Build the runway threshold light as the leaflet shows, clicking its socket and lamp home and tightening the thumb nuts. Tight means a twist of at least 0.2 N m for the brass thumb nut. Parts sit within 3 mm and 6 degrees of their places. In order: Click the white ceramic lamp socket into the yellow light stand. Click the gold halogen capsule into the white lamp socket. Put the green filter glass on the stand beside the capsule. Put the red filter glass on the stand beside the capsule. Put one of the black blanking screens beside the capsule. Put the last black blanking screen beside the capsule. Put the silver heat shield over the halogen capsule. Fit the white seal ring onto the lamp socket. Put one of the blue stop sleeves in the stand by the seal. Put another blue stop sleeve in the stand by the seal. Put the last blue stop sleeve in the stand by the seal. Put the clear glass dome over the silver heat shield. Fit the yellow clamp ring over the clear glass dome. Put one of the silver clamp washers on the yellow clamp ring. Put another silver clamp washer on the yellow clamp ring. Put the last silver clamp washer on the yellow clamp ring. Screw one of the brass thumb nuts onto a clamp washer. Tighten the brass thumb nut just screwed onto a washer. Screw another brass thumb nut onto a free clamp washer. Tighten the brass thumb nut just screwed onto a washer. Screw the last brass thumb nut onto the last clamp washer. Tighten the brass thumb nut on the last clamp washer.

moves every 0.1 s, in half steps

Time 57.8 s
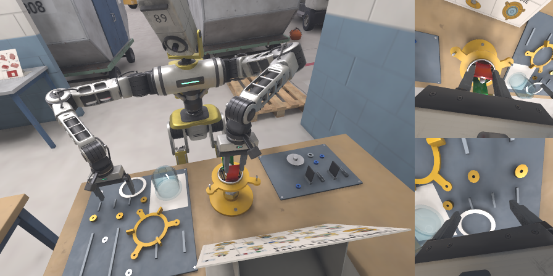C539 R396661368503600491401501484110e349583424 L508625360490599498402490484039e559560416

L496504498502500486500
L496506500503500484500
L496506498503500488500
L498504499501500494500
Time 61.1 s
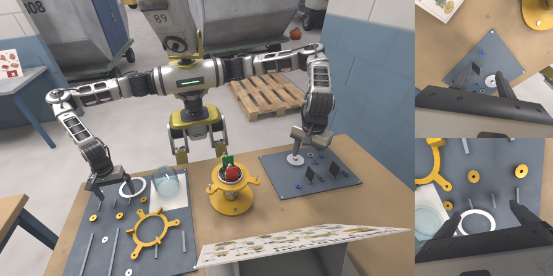C539 R396661368503600491401501484110e349583424 L573635376500600499434500575054e591572446

L585530522501538498500
L583528521500536500500
L583528521500536500500
L581528520500538500500
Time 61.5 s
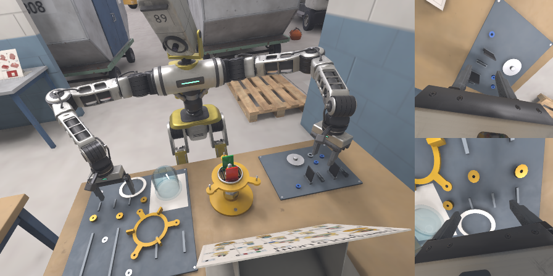C539 R396661368503600491401501484110e349583424 L592642380500600500458500591054e594577452

L578526518500536500500
L571524518501532498500
L553518514501524498500
L536512508500516500500e500500500
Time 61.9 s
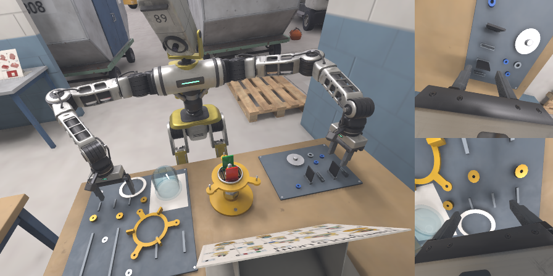C539 R396661368503600491401501484110e349583424 L607647384500600500480500598054e596580454

L518506504500508500500
hold
hold
L500518500
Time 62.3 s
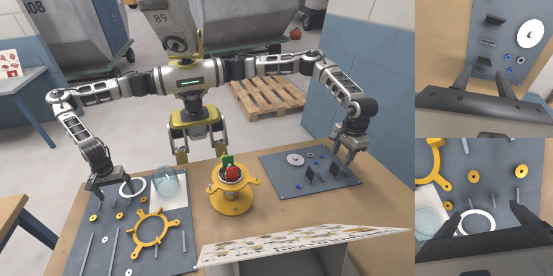C539 R396661368503600491401501484110e349583424 L609648385500600500483500599054e596580454

L502534501500502500500
L502538501
L500532500
L500526500
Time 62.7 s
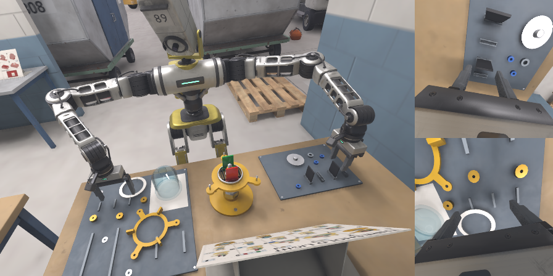C539 R396661368503600491401501484110e349583424 L609655385500600500484500599054e595582453

L500522500
L500514500
hold
hold
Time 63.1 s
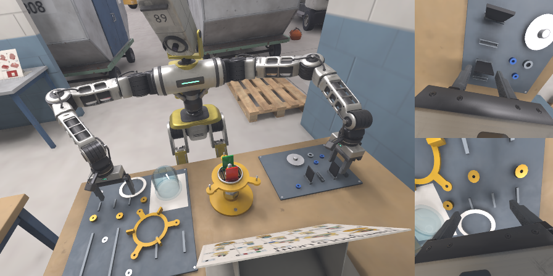C539 R396661368503600491401501484110e349583424 L609658385500600500484500599054e595583452

L500498500500500500460
L500498500500500500460
L500500500500500500461
hold
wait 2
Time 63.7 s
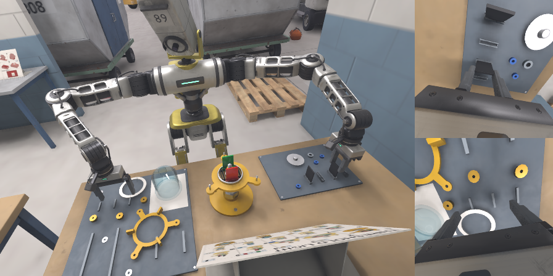C539 R396661368503600491401501484110e349583424 L609658385500600500484500599039e595583453

L500474500
L496450498
L474440495
L449440492
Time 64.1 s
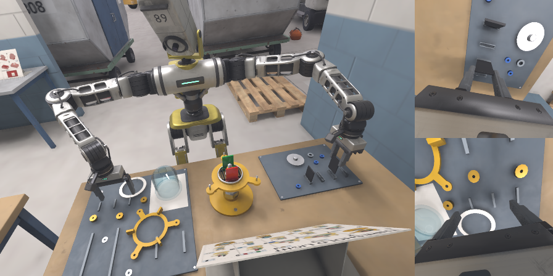C539 R396661368503600491401501484110e349583424 L606648384500600500484500599039e596581454

L428442489
L414446487e494474493
L406454485e491472482
L404460484e489478477
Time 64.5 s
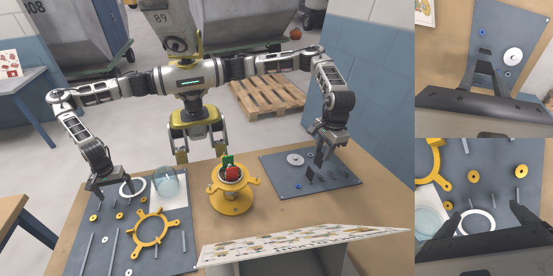C539 R396661368503600491401501484110e349583424 L586637381500600500484500599039e595575453

L402468483e487482472
L400474482e482476467
L397476483
L398476482
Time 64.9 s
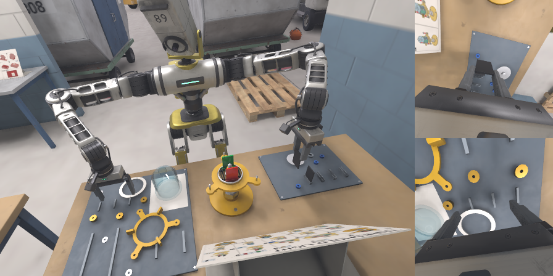C539 R396661368503600491401501484110e349583424 L564630377500600500484500599039e591570446

L398476482
L399476484
L399476484
L398476482e453472450
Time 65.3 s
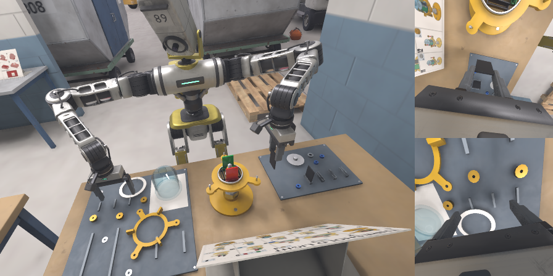C539 R396661368503600491401501484110e349583424 L542625374500600500484500599039e583566435

L398476482e447470449
L400476482
L406478483
L416482486
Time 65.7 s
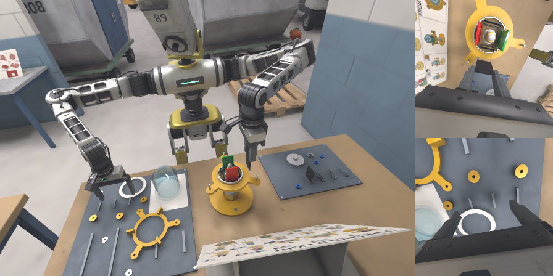C539 R396661368503600491401501484110e349583424 L520620370500600500484500599039e571561424

L441494490
L465506495
L486506498
hold
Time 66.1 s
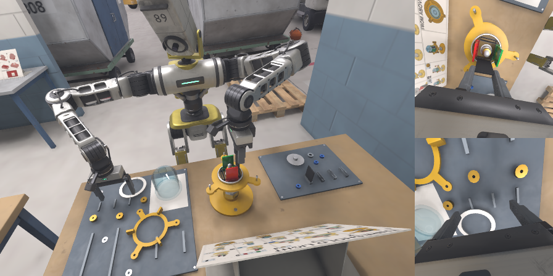C539 R396661368503600491401501484110e349583424 L513620369500600500484500599039e565560419

hold
hold
L502508501494500499500
L503516503487500500500
L503516503484500501500
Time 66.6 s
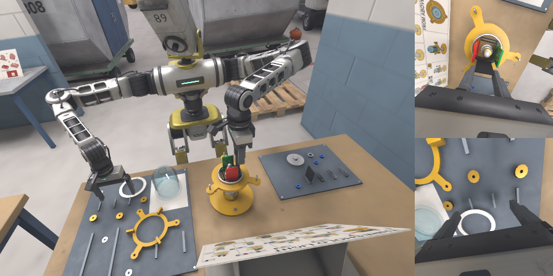C539 R396661368503600491401501484110e349583424 L514622369500600495484505599039e567560421

L501514503487500500500
L499514502
L499512502
L500508504
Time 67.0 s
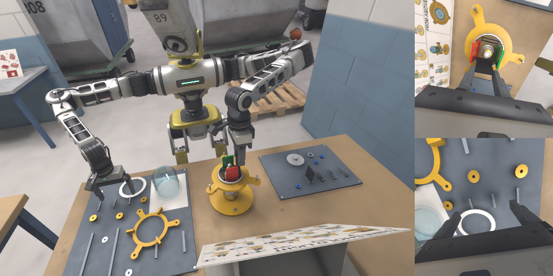C539 R396661368503600491401501484110e349583424 L514625370500599489484510598039e568561422

L499504506
L499502502508500502500
L500504496514500502500
L501506494514500502500
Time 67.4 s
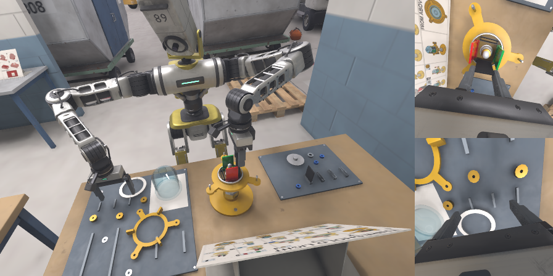C539 R396661368503600491401501484110e349583424 L514626370499600495484505599039e568562421

L500506496510500502500e490500493
L499504497
hold
hold
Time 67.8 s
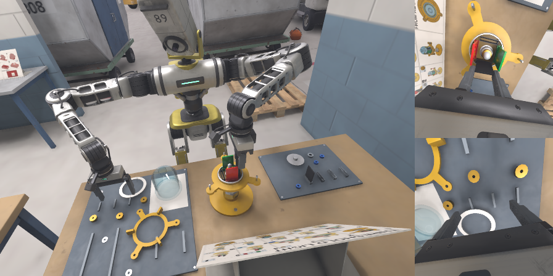C539 R396661368503600491401501484110e349583424 L514627369498600499484500599039e566562420

L500504500
L500508500500500500510
hold
hold
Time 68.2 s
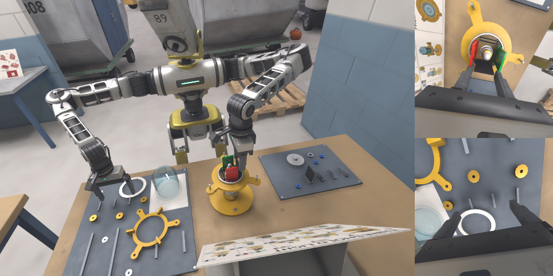C539 R396661368503600491401501484110e349583424 L514628369498600499484500599049e566563419

hold
L501496498
L501474498
L504452500
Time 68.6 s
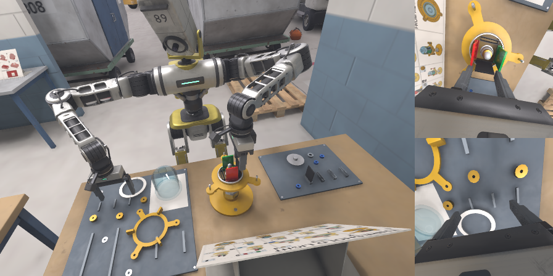C539 R396661368503600491401501484110e349583424 L514626369498600500484500599049e566562420

L530462507
L559486512
L578514512
L586532513500500500505
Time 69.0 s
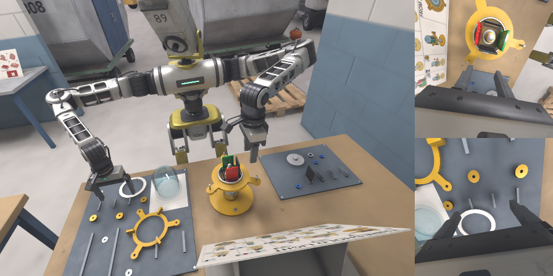C539 R396661368503600491401501484110e349583424 L525622371498600499484500599049e573562426

L590540515501500498500
L590540515e543524540
L588540514e540520543
L588540514
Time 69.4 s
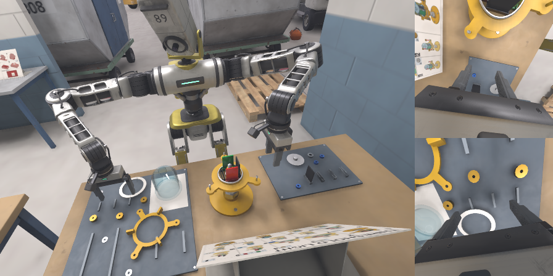C539 R396661368503600491401501484110e349583424 L545631374498600500484500599054e584567435

L590542515
L590540515501500498500
L590540515
L586540513
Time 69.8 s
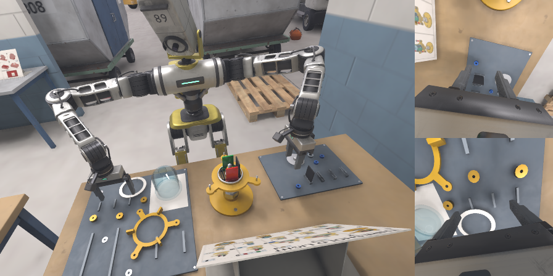C539 R396661368503600491401501484110e349583424 L565640377499600500484500599054e591574444

L581536511
L572530511499498497500e511510523
L553522509
L533514504
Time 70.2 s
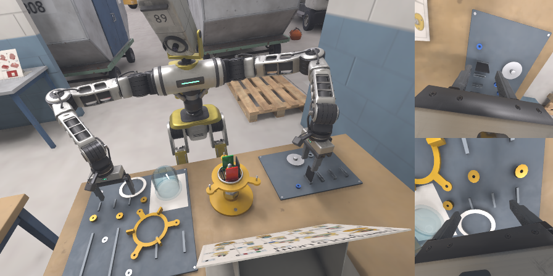C539 R396661368503600491401501484110e349583424 L580647380500600500483500599054e593577449

L517508501
hold
hold
hold
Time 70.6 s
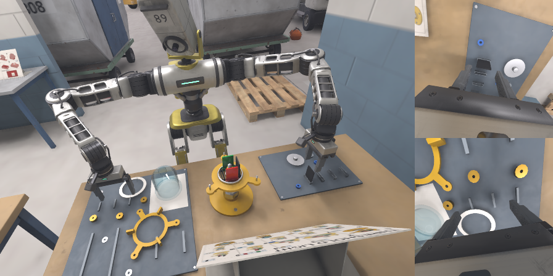C539 R396661368503600491401501484110e349583424 L582648380500600500483500599054e594577450

L499516502500502500500
L499534502
L500538500
L500532500
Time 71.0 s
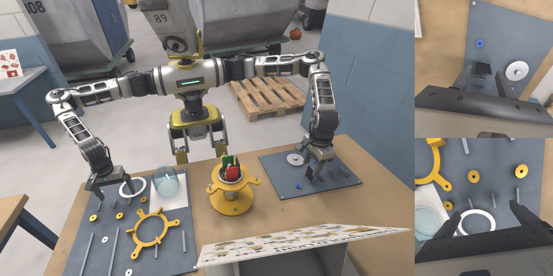C539 R396661368503600491401501484110e349583424 L582654380500600500484500599054e594579449

L500526500
L500522500
L500514500
hold
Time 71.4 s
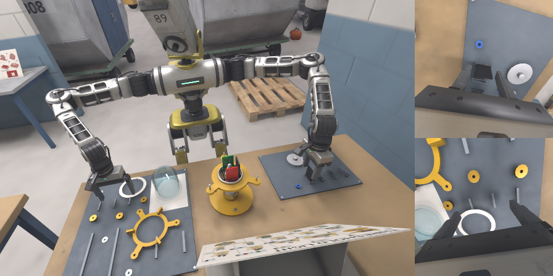C539 R396661368503600491401501484110e349583424 L582658380500600500484500599054e594581448

L500500500
L500500500500500500460
L500500500500500500460
L500500500500500500460
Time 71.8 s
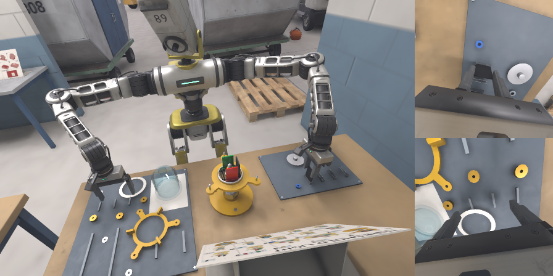C539 R396661368503600491401501484110e349583424 L582658380500600500484501599039e594581448

L500500500500500500490
L500500500500500500490
L500500500500500500490
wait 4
L500474500
L496450498
L476438495
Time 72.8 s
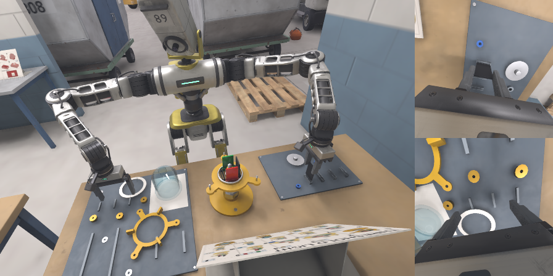C539 R396661368503600491401501484110e349583424 L581651380500600499484501599039e594579449

L452440493
L433442489e486468478
L419444485
L414444487
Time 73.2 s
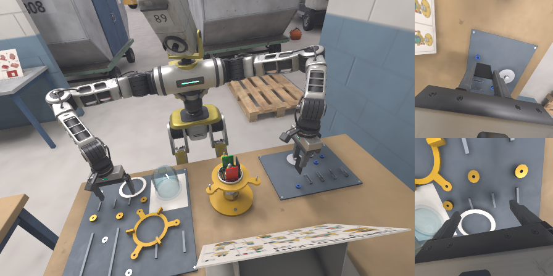C539 R396661368503600491401501484110e349583424 L566638377500600499484501599039e591573445

L414446487
L416446486
L415446485
L415446485
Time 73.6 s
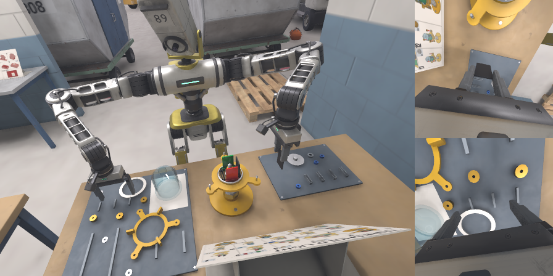C539 R396661368503600491401501484110e349583424 L547626374500600500484500599039e585567437

L416444486e457462460
L416444486e452460460
L414446487e450464461
L414446487e445468461
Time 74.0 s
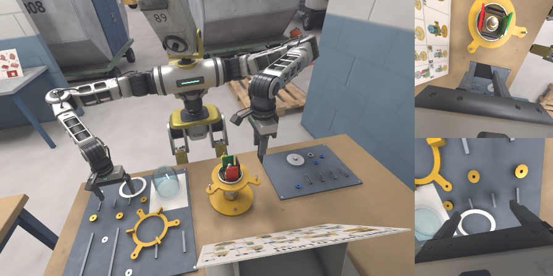C539 R396661368503600491401501484110e349583424 L528614371500600500484500599039e575559429

L415446485e440470463
L412458486e436476462
L408474484e432482462
L406494483e430490461
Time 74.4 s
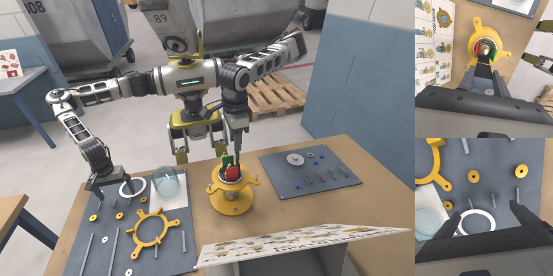C539 R396661368503600491401501484110e349583424 L508606368500600500484500599039e561554420

L412516486e434500463
L442546491
L476566495
L495560497
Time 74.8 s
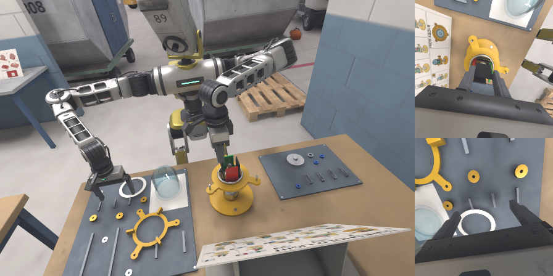C539 R396661368503600491401501484110e349583424 L497617366500600500484500599039e551556414

L500542500
L500522500
L503506499500498500500
hold
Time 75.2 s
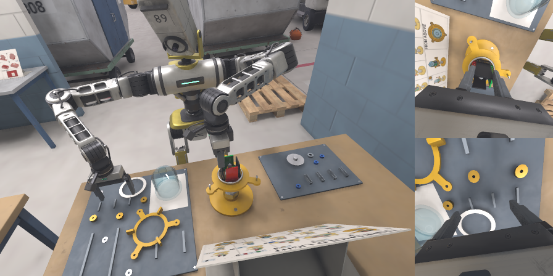C539 R396661368503600491401501484110e349583424 L497621366500600500483500599039e552559413

hold
L501506498506500501500
L501512498513500501500
L501516498514500502500
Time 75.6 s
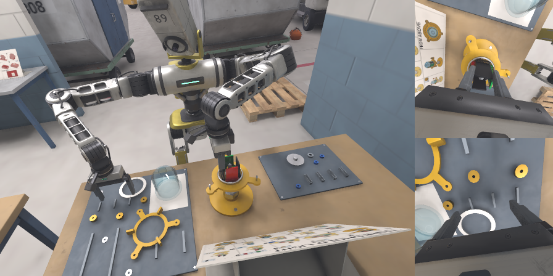C539 R396661368503600491401501484110e349583424 L498622366499600506483494598039e551560412

L502514496513500501500
L501512498
L500512500
L502508496
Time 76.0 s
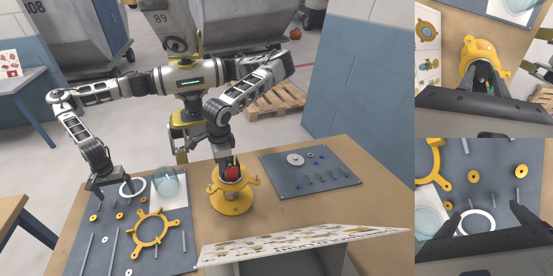C539 R396661368503600491401501484110e349583424 L498625365499600510483490598039e550563410

L503504493
L503504497492500498500
L500504504484500497500
L500506504484500497500
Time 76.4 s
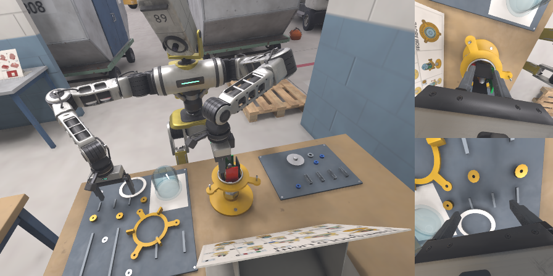C539 R396661368503600491401501484110e349583424 L498626366499600503484497599039e551562411

L500506504490498498500
hold
L502502501498500499500
hold
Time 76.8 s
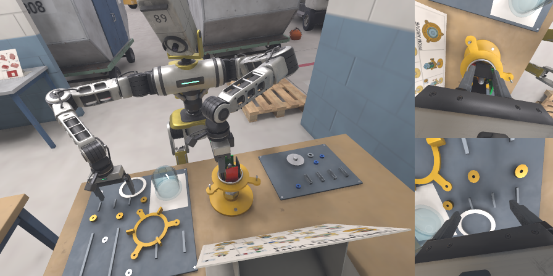C539 R396661368503600491401501484110e349583424 L498627366500600500483500599039e553562412

hold
L500504500
L500508500501500498510
hold
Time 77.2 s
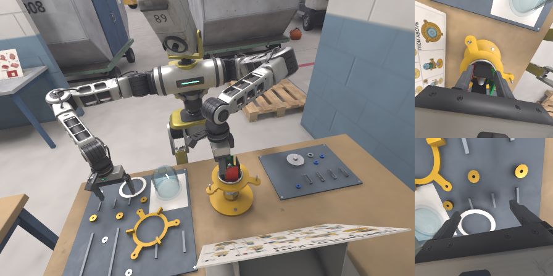C539 R396661368503600491401501484110e349583424 L498628366500600500483500599049e552562412

L500502500
L500500500
L500496500
L500472500
L504450502
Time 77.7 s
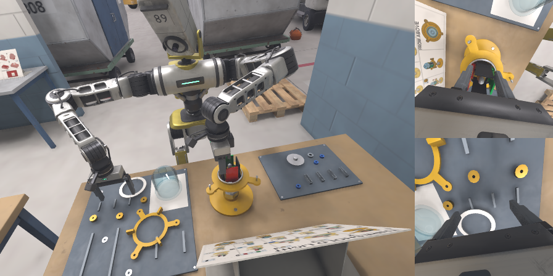C539 R396661368503600491401501484110e349583424 L498625366500600500483500599049e552561412

L530456516e525474523
L559472530e555478539
L581486540
L589500546500500500481
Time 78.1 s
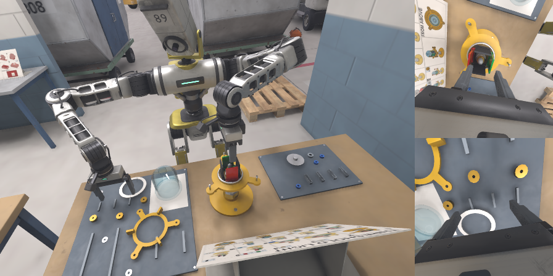C539 R396661368503600491401501484110e349583424 L509618372500600500483500599049e563557420

L587520545
L584540543
L582550542
L580552541e561528559
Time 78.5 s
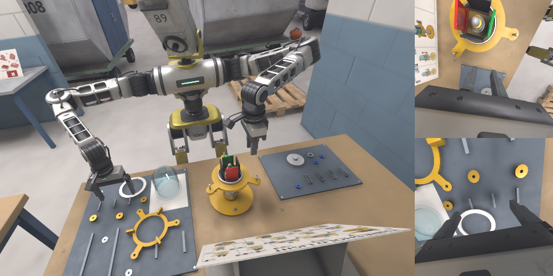C539 R396661368503600491401501484110e349583424 L528626381500600499483501599030e579562432

L580552541e554528560
L580550541e550532563
L580552541e547536566
L580552541e542538570
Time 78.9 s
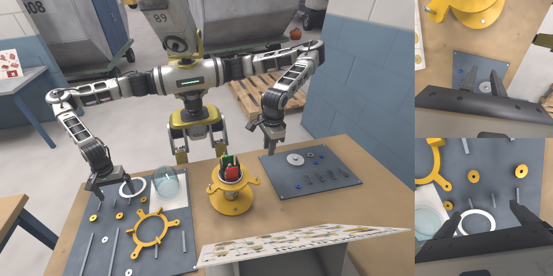C539 R396661368503600491401501484110e349583424 L546637390500600500483500599030e590569446

L580550541e534538569
L581550540
L581550540
L578550541
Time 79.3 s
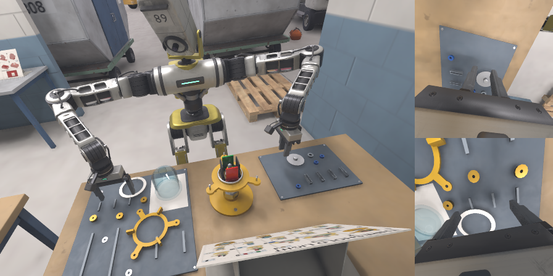C539 R396661368503600491401501484110e349583424 L564648399500600500483500599030e597578462

L573546538500500500500
L565542535
L552532526
L534522516
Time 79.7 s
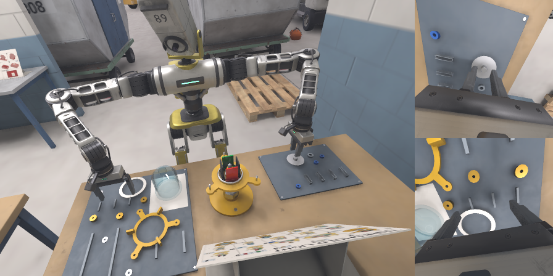C539 R396661368503600491401501484110e349583424 L578657407500600500483500599030e599585474

L516510508
hold
hold
hold
hold
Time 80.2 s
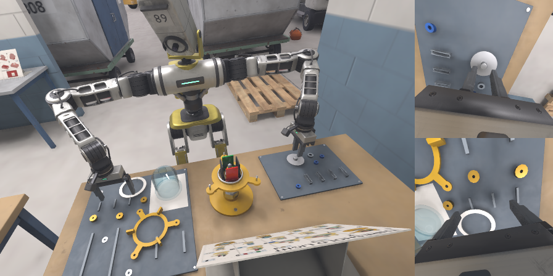C539 R396661368503600491401501484110e349583424 L580659408500600500483500599030e599585475

L500518500
L500534500
L500542500e501510489
L500538500
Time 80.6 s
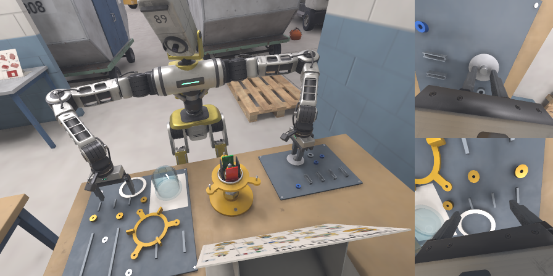C539 R396661368503600491401501484110e349584424 L580666408500600500483500599030e599586473

L500522500
hold
hold
L500500500500500500470
hold
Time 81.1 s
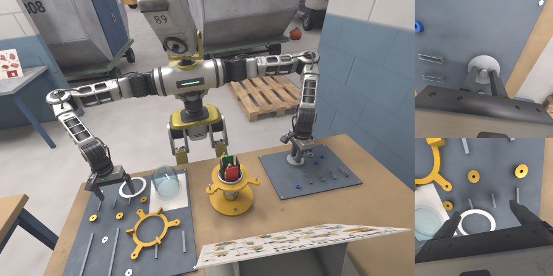C539 R396661368503600491401501484110e349584424 L580668408500600500483500599021e599587472

hold
hold
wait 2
L500488500
L496474498
